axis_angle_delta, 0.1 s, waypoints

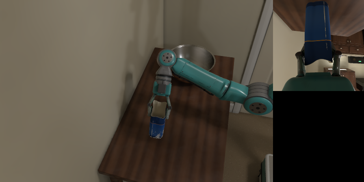R 1002 118 904, -3 71 -70, -99 -14 -9, 60. Camera 822 757 1709, 27 -66 -70, -95 -31 -7

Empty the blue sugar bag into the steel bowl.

position: 2.2 -7.5 1.6; rotation: 0.14 -0.97 0.19 2.4; gripper: 5.0
